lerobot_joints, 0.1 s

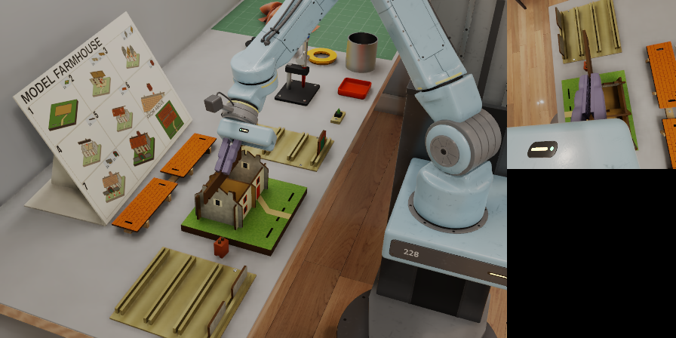R joints 118 35 63 120 -131 -27 -96, 347 -394 148, 79 -1 -62, -1 -100 0, 3. Torso joints 416. Base. Camera 1222 25 838, -75 -31 -58, -38 93 0
{"j1.pos": 117.6, "j2.pos": 35.2, "j3.pos": 63.1, "j4.pos": 119.8, "j5.pos": -131.3, "j6.pos": -26.7, "j7.pos": -95.8, "grip.pos": 4, "t1.pos": 416.3, "forward.pos": 0.0, "left.pos": 0.0, "turn_left.pos": 0.0}

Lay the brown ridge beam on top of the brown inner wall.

{"j1.pos": 123.9, "j2.pos": 34.9, "j3.pos": 63.5, "j4.pos": 120.3, "j5.pos": -132.1, "j6.pos": -31.9, "j7.pos": -95.9, "grip.pos": 0, "t1.pos": 415.3, "forward.pos": -0.1, "left.pos": 0.0, "turn_left.pos": 0.0}
